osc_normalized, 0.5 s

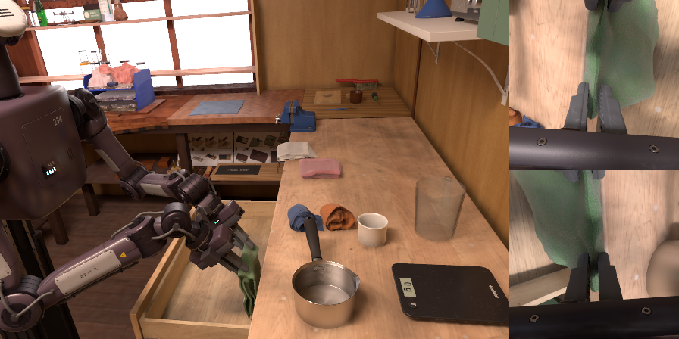R 580 -64 908, 64 12 -76, 76 -2 64, 8. L 582 28 909, 64 -14 -76, -76 2 -65, 11. Base. Camera 746 -791 1514, -14 90 -42, 99 12 -7

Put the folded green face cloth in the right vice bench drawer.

[0.059, -0.001, -0.102, -0.013, 0.007, 0.000, 0.90, 0.066, 0.001, -0.108, -0.003, -0.007, -0.015, 0.88, 0.000, 0.000, 0.000]
